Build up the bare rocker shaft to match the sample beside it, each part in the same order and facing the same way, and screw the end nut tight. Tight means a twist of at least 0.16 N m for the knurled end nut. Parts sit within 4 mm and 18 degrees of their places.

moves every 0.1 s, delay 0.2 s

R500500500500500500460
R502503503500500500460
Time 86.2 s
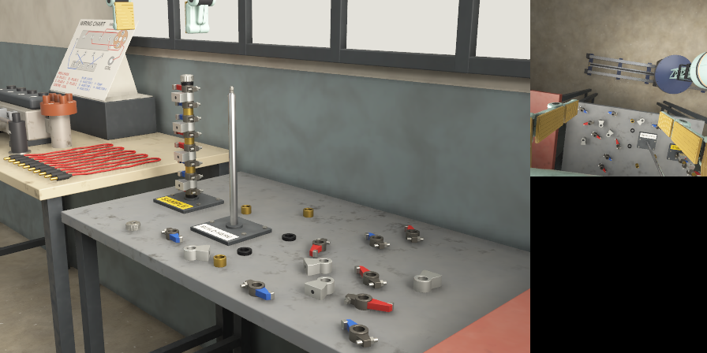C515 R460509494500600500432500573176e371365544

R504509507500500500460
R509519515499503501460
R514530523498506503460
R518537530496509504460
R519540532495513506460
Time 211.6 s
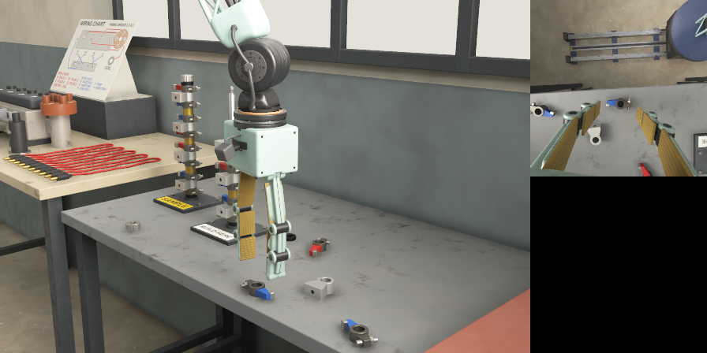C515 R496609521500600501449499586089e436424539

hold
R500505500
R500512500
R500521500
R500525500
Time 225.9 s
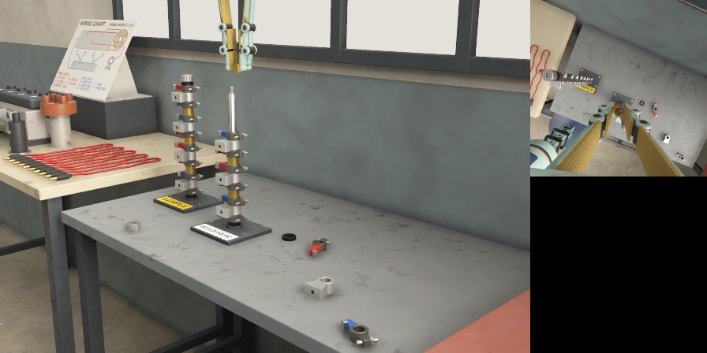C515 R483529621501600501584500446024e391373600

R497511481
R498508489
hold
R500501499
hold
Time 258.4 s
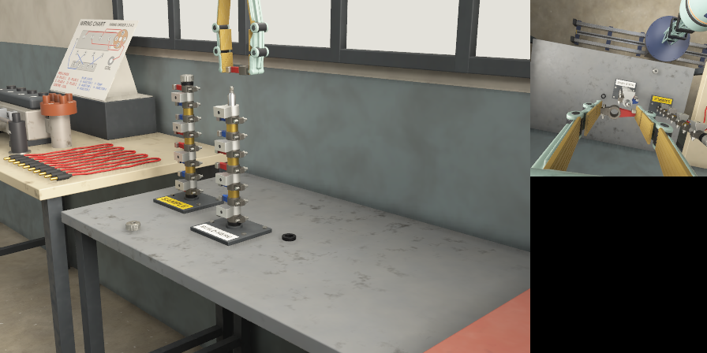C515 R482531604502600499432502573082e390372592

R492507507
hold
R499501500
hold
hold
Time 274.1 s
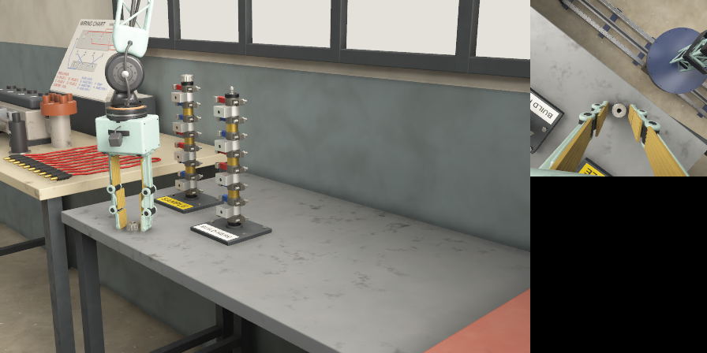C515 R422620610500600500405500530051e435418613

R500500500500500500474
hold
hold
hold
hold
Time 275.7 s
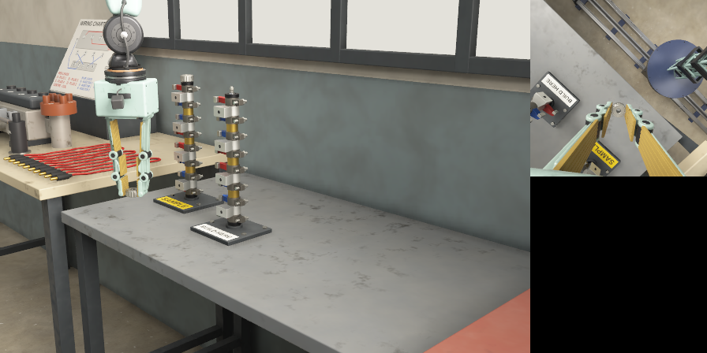C515 R423594609500600500401500512032e414392607

R515451500500474501500
R518449499500472501500
R519450498500471500500
R522451498500472500500
R524452499500472500500
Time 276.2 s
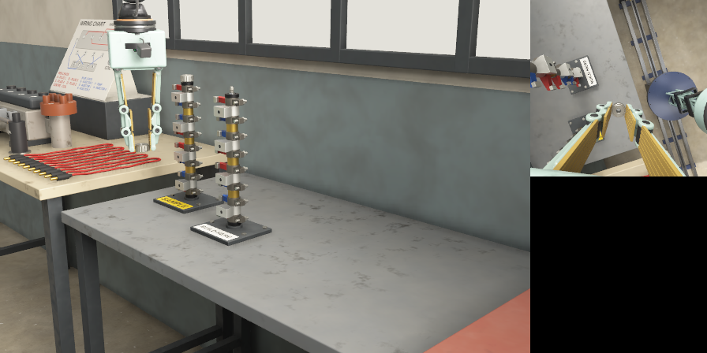C515 R430570609500600500405500468032e395376601

R527453499499472500500
R529454498499472500500
R532457498500472500500
R537460498500472500500
R541465497500472500500
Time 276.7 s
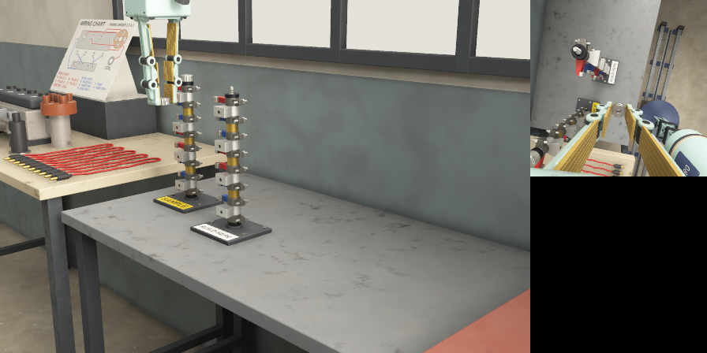C515 R445542608500600500439500421032e375363594

R546472497500471499500
R549483497500474499500
R549494497500479499500
R543504497499486499500
R534511497500493498500
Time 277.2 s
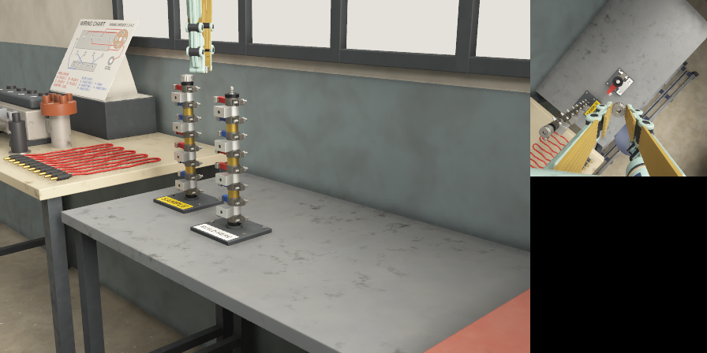C515 R466529607499600501480500402032e379365593

R523512499500498497500
R514509499
R508505500
hold
hold
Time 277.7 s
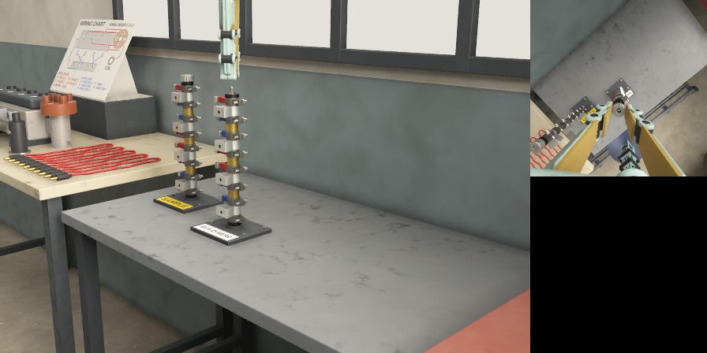C515 R480533606500600500489500401032e392372593

hold
R500501500
hold
R500502500
R500504500
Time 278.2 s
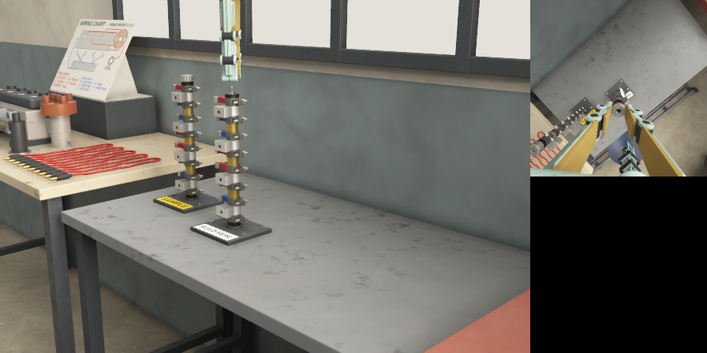C515 R480534606500600500489500401032e391372593

R500507500
R500507500
R500506500
R499505500
R500505500
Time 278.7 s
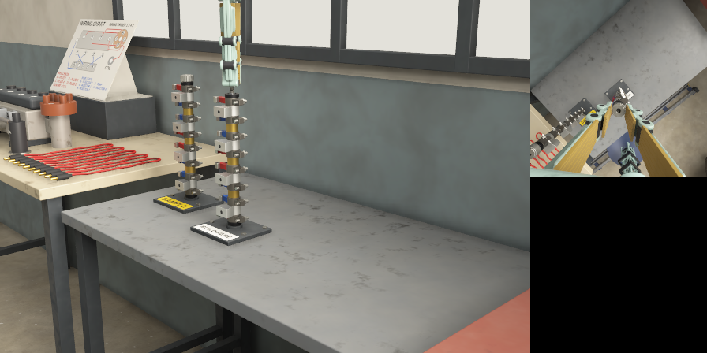C515 R480537606500600500489500401032e393374593

R500504500
hold
R500501500
hold
hold
R500501500500517500500
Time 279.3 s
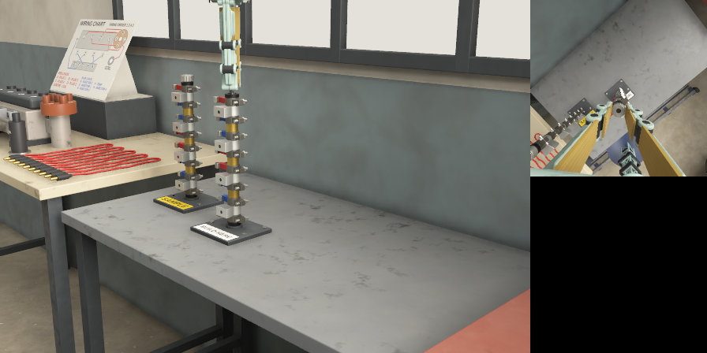C515 R480538606500600500489500401032e394374593

R500501500500534500500
R500501500500540500500
R500501500500540500500
R500501500500540500500
R500501500500540500500
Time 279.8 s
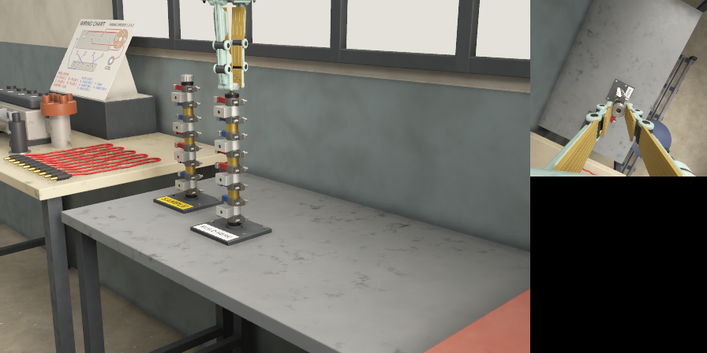C515 R480538606500600500438500421032e394374594

R500501500500540500500
R500501500500540500500
R500501500500540500500
R500501500500540500500
R500501500500540500500
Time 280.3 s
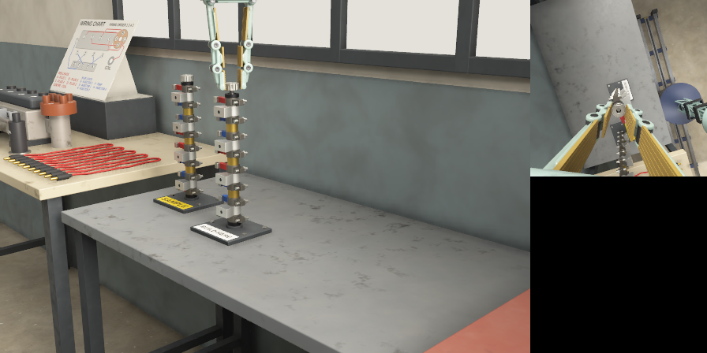C515 R480538606500600500401500486032e394374594

R500501500500539500500
R500501500500539500500
R500501500500540500500
R500501500500540500500
R500501500500540500500
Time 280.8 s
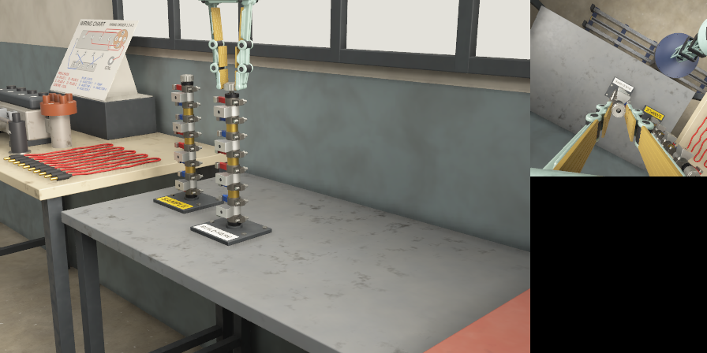C515 R480539606500600500415500552032e394374594

R499501500500540500500
R499501500500540500500
R499501500500539500500
R499501500500539500500
R499501500500540500500
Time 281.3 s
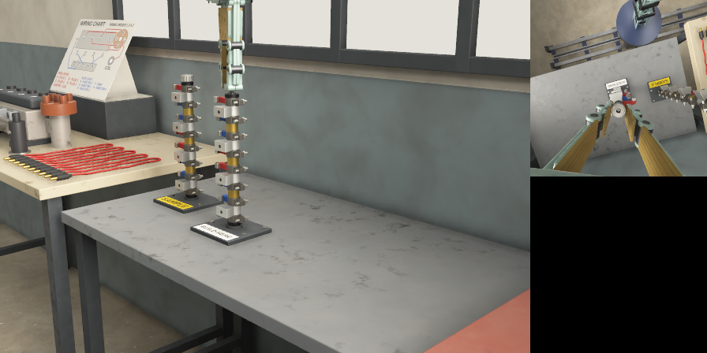C515 R480539606500600500475500597032e394374594

R499501500501540500500
R499501500501540500500
R499501500501540501500
R499501501500540501500
R499501501500540500500
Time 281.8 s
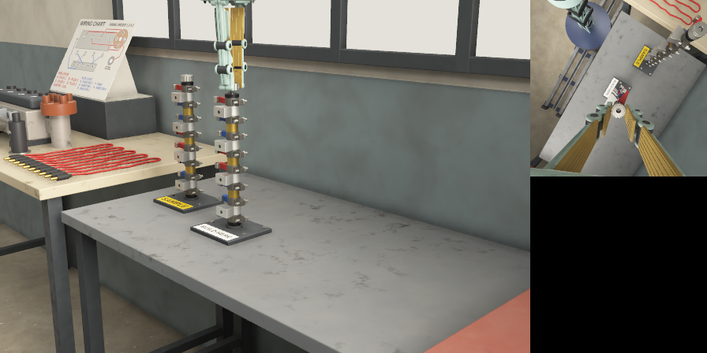C515 R480539606500600500555500584032e394374594

R499501501500540500500
R500501500501540500500
R500501500501540500500
R500501501500540500500
R500501501500539500500
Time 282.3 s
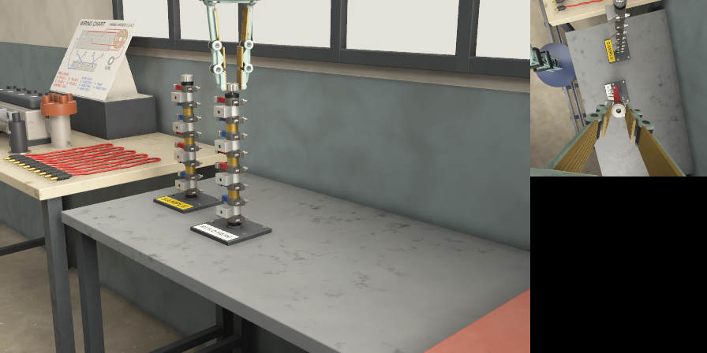C515 R480539606500600500598500522032e394374593

R500501501500539500500
R500501500501540500500
R500501501501540500500
R500501500500540500500
R500501501500540500500
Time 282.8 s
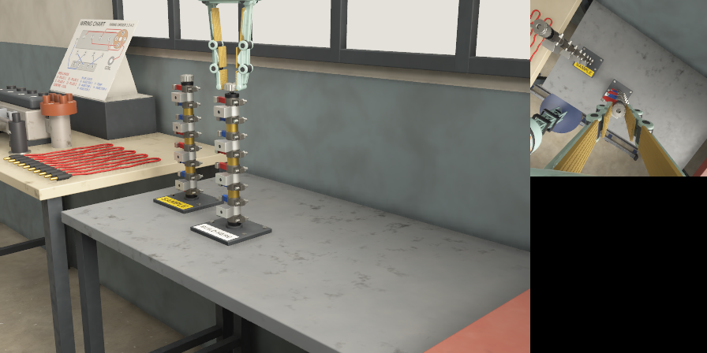C515 R480539606500600500586500449032e394374593

R500501501500540500500
R500501500500535499500
R500501500500519500500
hold
R500501501500501500500
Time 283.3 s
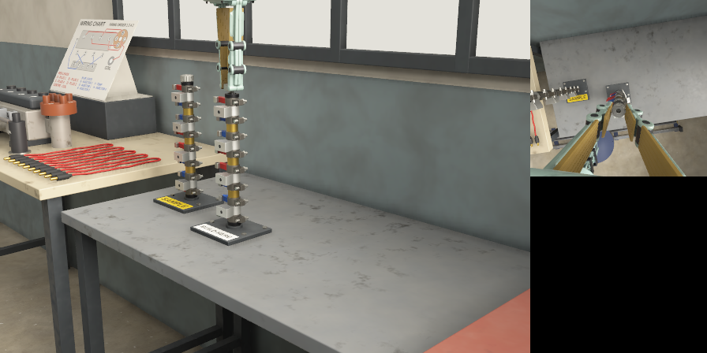C515 R480539606500600500539500408032e394374594

hold
hold
R500501500500499500512
hold
hold
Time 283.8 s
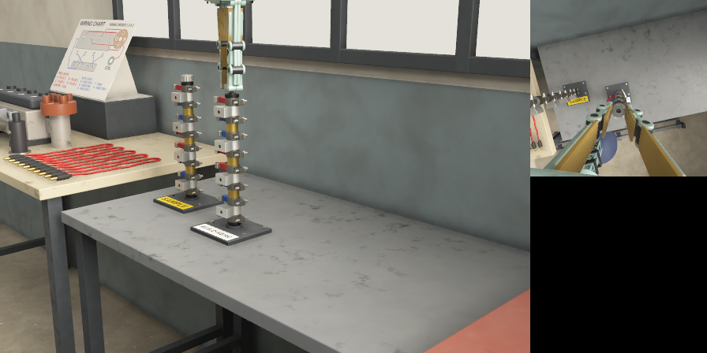C515 R480539606500600500538500408033e394374594

hold
R500500500500495500500
R500500500500480500500
R500500500500466500500
R500499500500460500500
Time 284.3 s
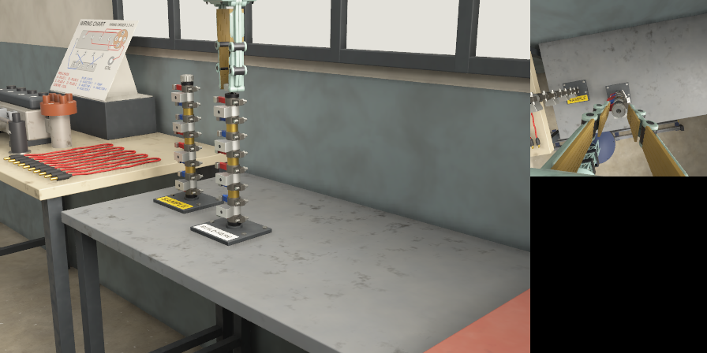C515 R480539606500600500545500411044e394374594

R500500500500460500500
R500500500500460500500
R500500500500460500500
R500500500500461500500
R500500500500461500500
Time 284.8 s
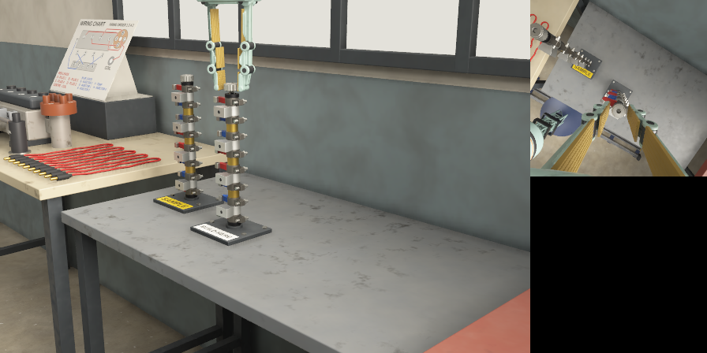C515 R480539606500600500596500473044e394374594

R500500500500460500500
R500500500499460500500
R500500500499461500500
R500500500500461500500
R500500500500460500500
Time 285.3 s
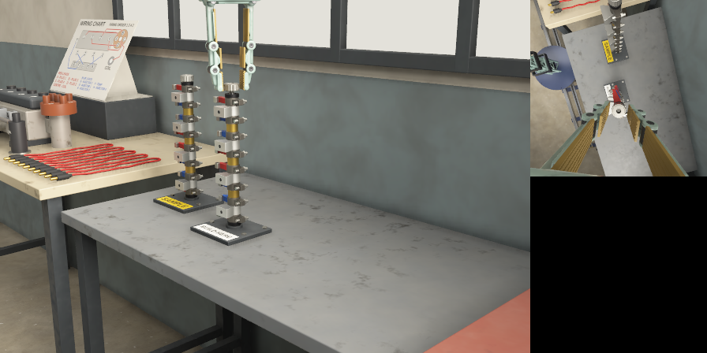C515 R480539606500600500589500546044e394374594

R500500500500460500500
R500500500500461500500
R500500500500461500500
R500500500500460500500
R500500500500460500500
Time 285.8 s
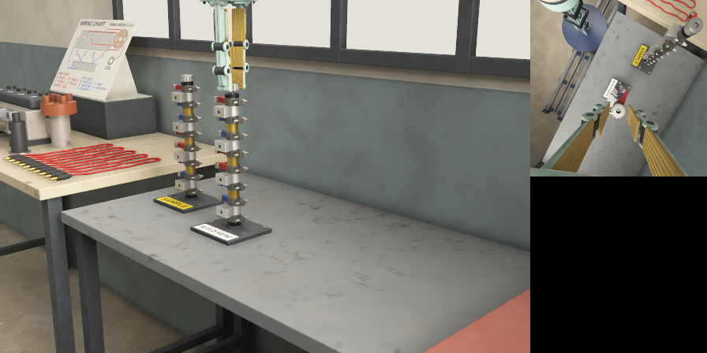C515 R480539606500600500533500595044e394374593

R500500500500461500500
R500500500500461500500
R500500500499460500500
R500500500499460500500
R500500500500461500500
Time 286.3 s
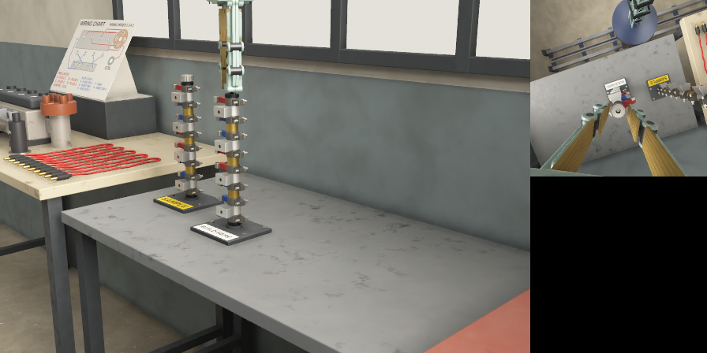C515 R480539606500600500465500594044e394374593

R500500500500461500500
R500500500500460500500
R500500501500460500500
R500500500500461500500
R500500500500461500500
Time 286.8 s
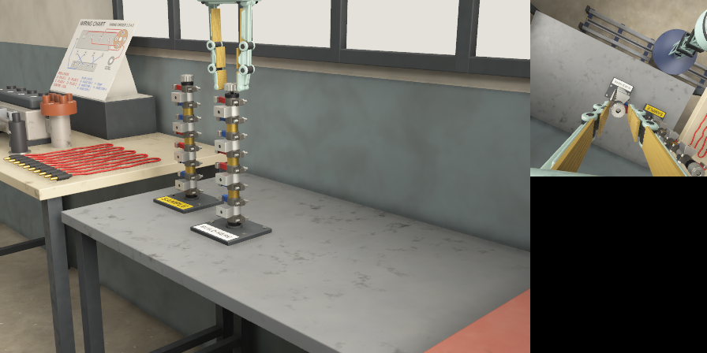C515 R480539606500600500410500544044e394374594

R500500500500460500500
R500500500500460500500
R500500500500461500500
R500500500500461500500
R500500500500461500500
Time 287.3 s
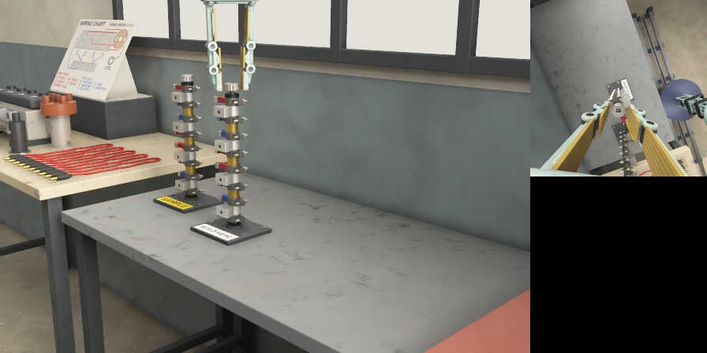C515 R480539606500600500407500463044e394374594

R500500500500460500500
R500500500500460500500
R500500500500461500500
R500500500500461500500
R500500500500468500500
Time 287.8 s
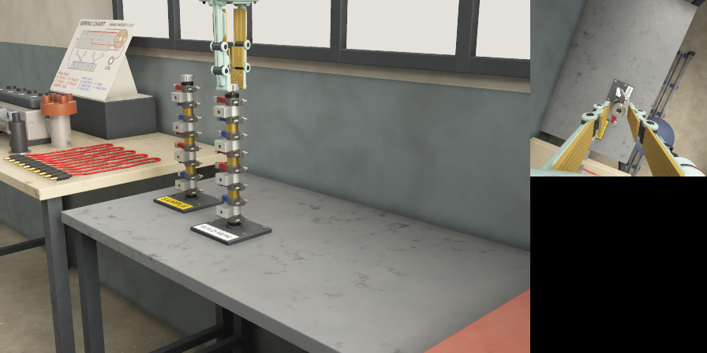C515 R480539606500600500452500412044e394374594

R500500500500484500500
hold
hold
R500500500500500500479
hold
hold
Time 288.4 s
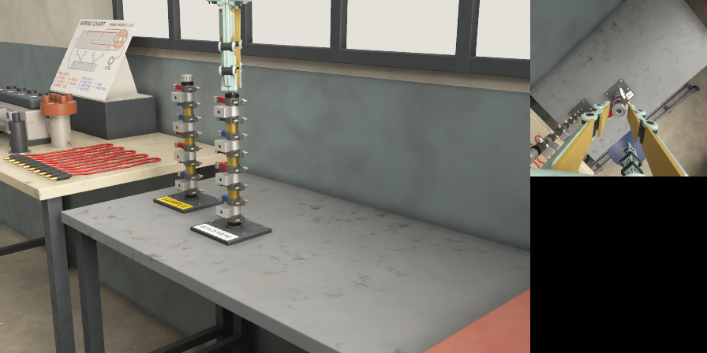C515 R480539606500600500487500401044e394374594

hold
hold
hold
hold
hold
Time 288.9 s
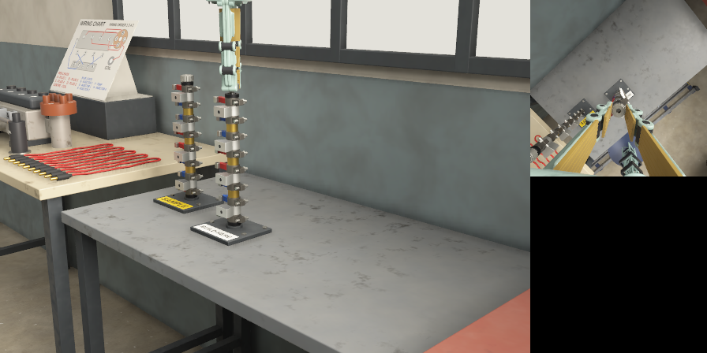C515 R480539606500600500487500401032e394374594

R500500500500517500500
R500500500500534500500
R500500500500540500500
R500500500500540500500
R500500500500540500500
R500500500500540500500
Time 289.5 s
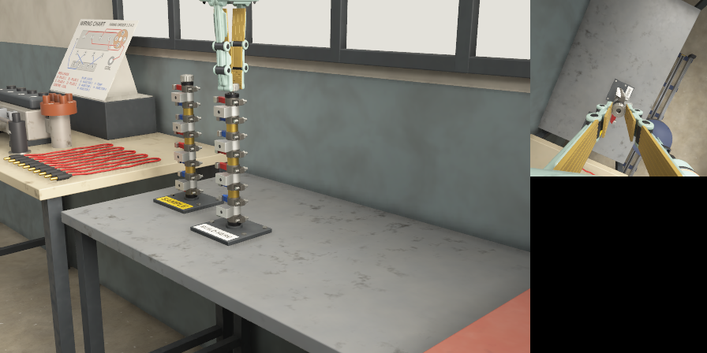C515 R480539606500600500442500418032e394374594

R500500500500539500500
R500500500500539500500
R500500500500540500500
R500500500500540500500
R500500500500539500500
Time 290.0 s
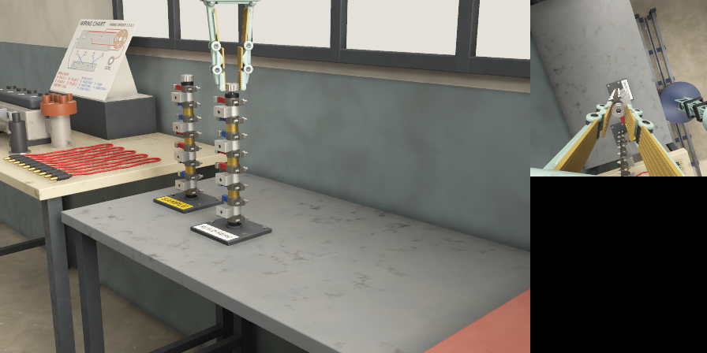C515 R480539606500600500401500488032e395374594

R500500500500540500500
R500500500500540500500
R499500500500540500500
R499500500500539500500
R499500500500539500500
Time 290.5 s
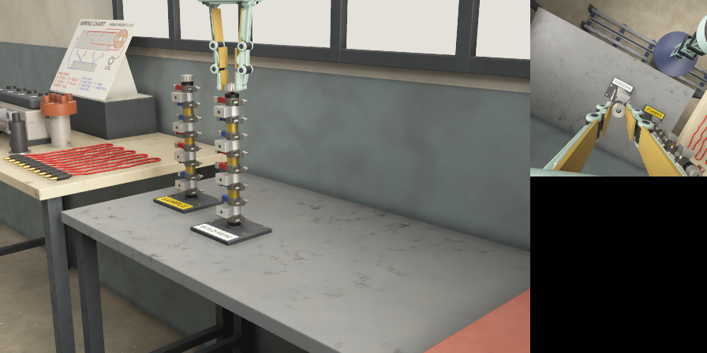C515 R480539606500600500416500554032e395374594

R499500500500540500500
R499500500500540500500
R499500500500540500500
R499500500500540500500
R499500500500539500500
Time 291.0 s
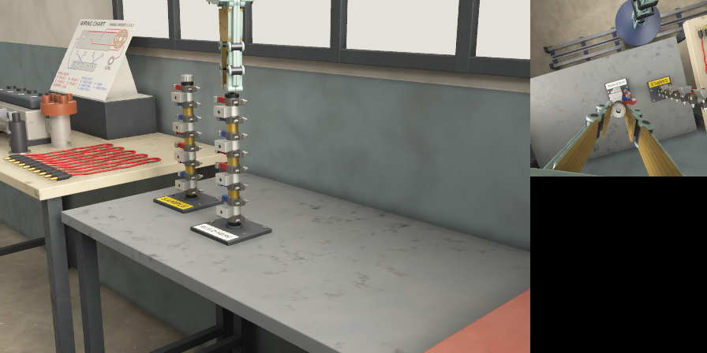C515 R480539606500600500483500599032e394374594

R499500500500539500500
R499500500500540500500
R499500501500540500500
R499500501500539500500
R499500501500540500500
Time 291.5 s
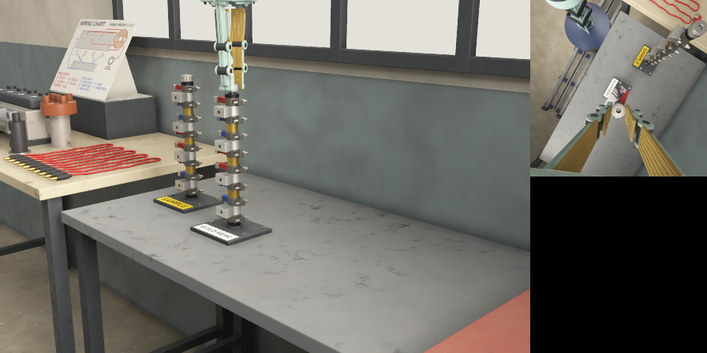C515 R480539606500600500556500583032e394374594

R499500501501540500500
R499500501501540500500
R500500501501539500500
R500500501500539500500
R500500501501540500500
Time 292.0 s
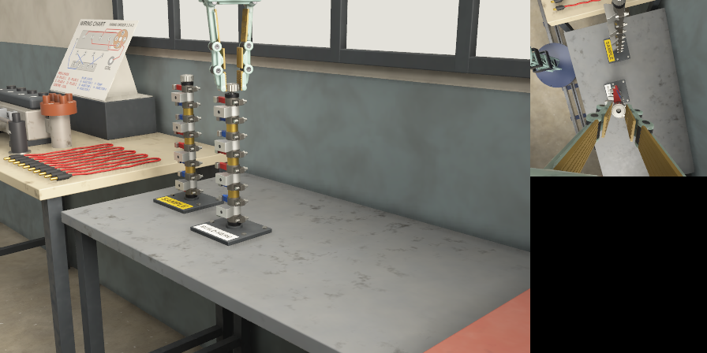C515 R480539606500600500596500528032e394374594

R500500501501540500500
R500500501501539500500
R500500501500539500500
R500500501500540500500
R500500501500540500500
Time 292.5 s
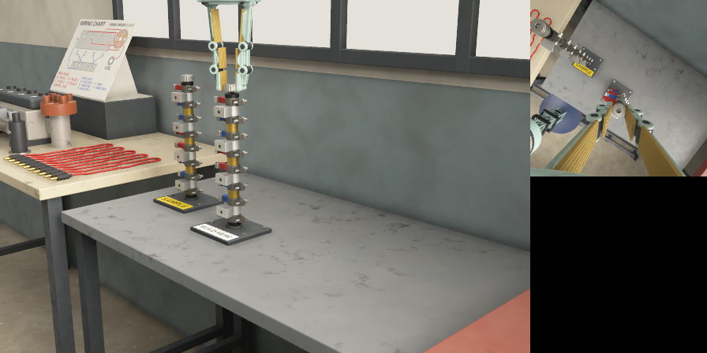C515 R480539606500600500589500455032e394374594

R500500501501539500500
R500500501501535500500
R500500501500520500500
hold
hold
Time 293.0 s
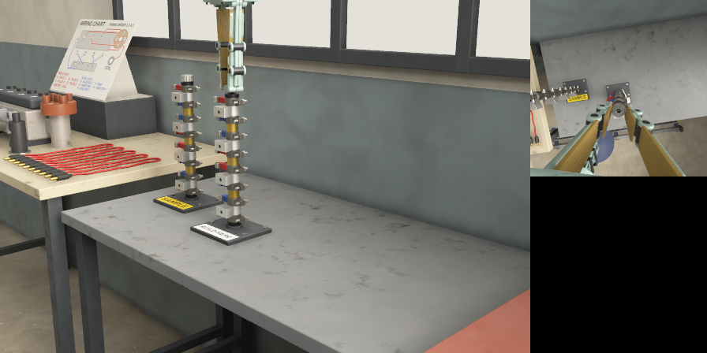C515 R480539606500600500539500408032e395374594

R500500500500500500512
hold
hold
hold
R500500500500499500500
R500500500500487500500
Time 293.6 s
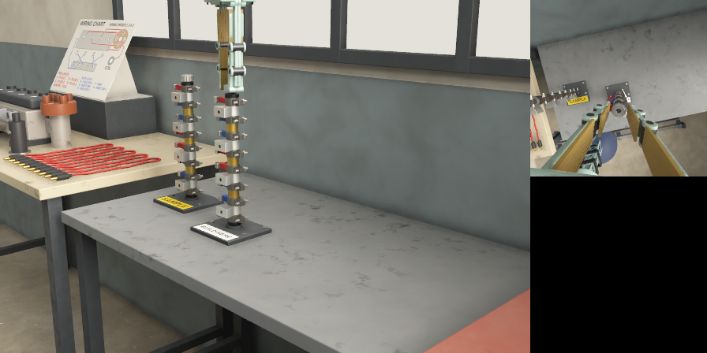C515 R480539606500600500538500408044e394374594

R500500500500471500500
R500500500500462500500
R500500500500460500500
R500500500500461500500
R500500500500461500500
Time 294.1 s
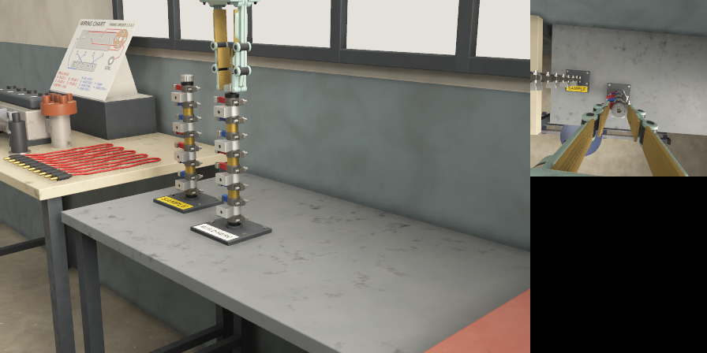C515 R480539606500600500569500427044e394374594

R500500500500460500500
R500500500500460500500
R500500500500461500500
R500500500500461500500
R500500500500460500500
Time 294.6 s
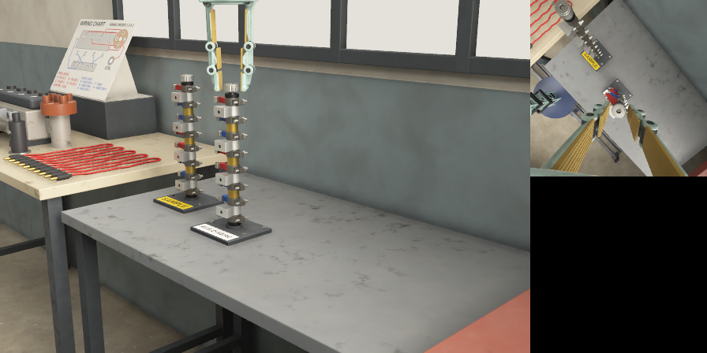C515 R480539606500600500600500495044e394374594

R500500500500460500500
R500500500500461500500
R500500500500461500500
R500500500500460500500
R500500500500460500500
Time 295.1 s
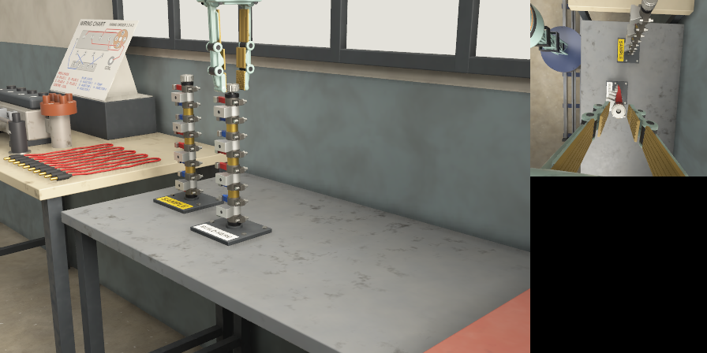C515 R480539606500600500571499570044e394374593

R500500500499461500500
R500500500499461500500
R500500500500461500500
R500500500500460500500
R500500500500460500500
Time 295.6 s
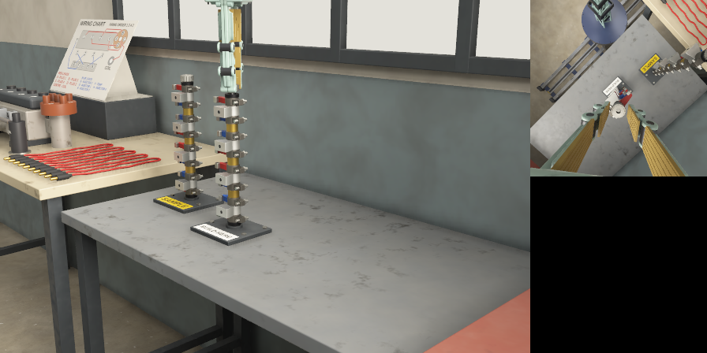C515 R480539606500600500503500600044e394374594

R500500501500461500500
R500500500500461500500
R500500500500460500500
R500500500500460500500
R500500500500461500500
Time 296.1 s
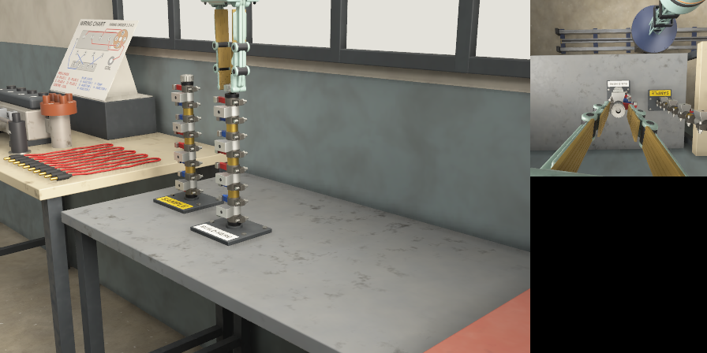C515 R480539606500600500433500574044e394374594

R500500500500461500500
R500500500500460500500
R500500500500460500500
R500500500500461500500
R500500500500461500500
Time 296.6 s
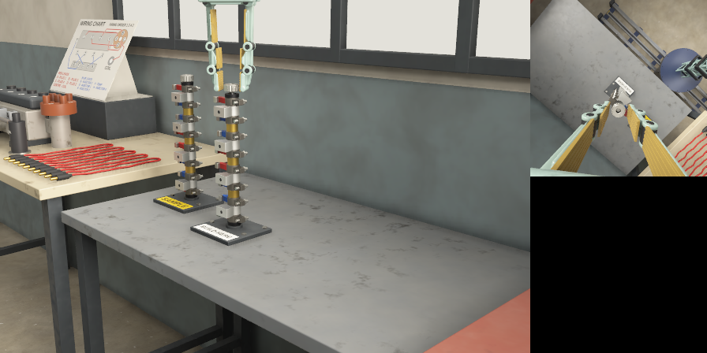C515 R480539606500600500400500507044e395374594

R500500500500460500500
R500500500500460499500
R500500500500461499500
R500500500500461500500
R500500500500460500500
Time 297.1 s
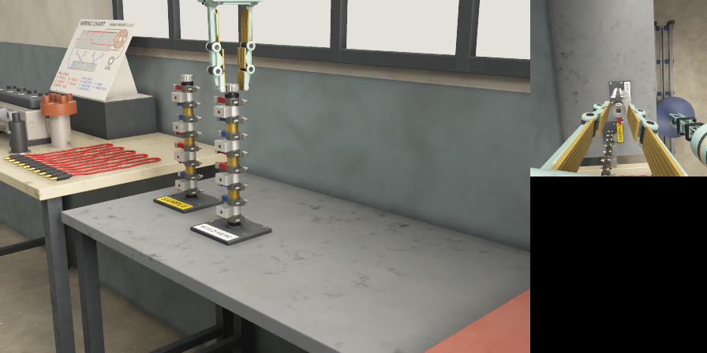C515 R480539606500600500418500442044e394374594

R500500500500460500500
R500500500500462500500
R500501500500476500500
R500500499500492500500
R500499500500499500500
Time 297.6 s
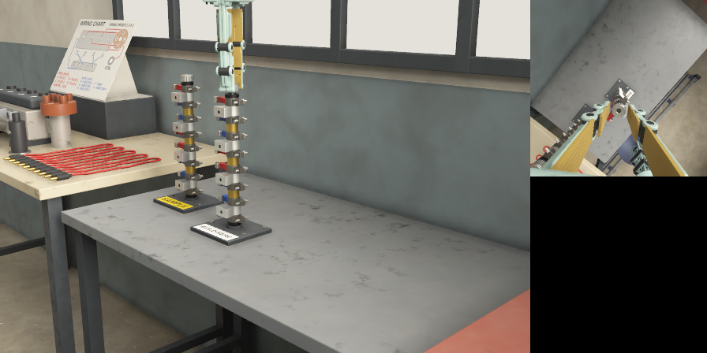C515 R480539606500600500484500401044e395374594

R500500500500500500480
hold
hold
hold
hold
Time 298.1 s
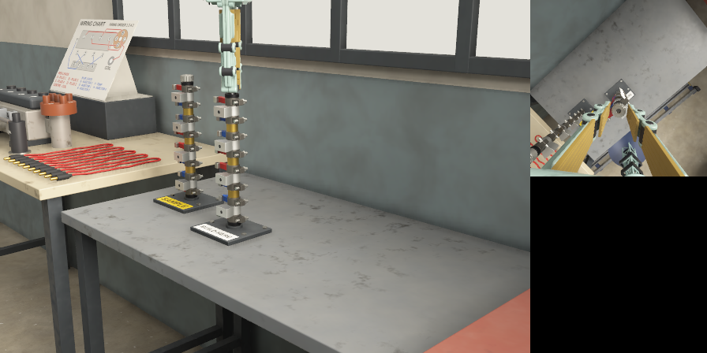C515 R480539606500600500487500401032e394374594

hold
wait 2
R500500500500517500500
R500500500500534500500
R500500500500540500500
R500500500500540500500
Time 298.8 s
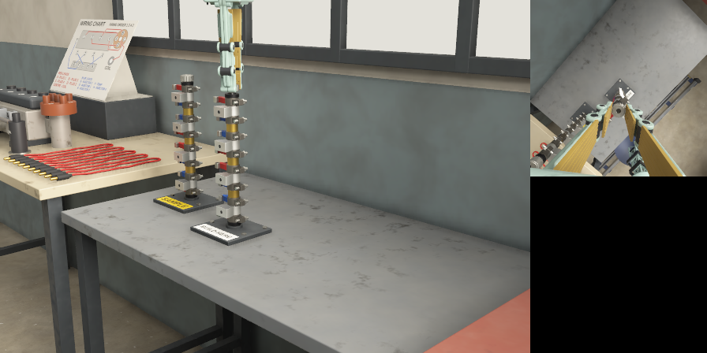C515 R480539606500600500470500405032e394374594

R500500500500540500500
R500500500500540500500
R500500500500540500500
R500500500500540500500
R500500500500540500500
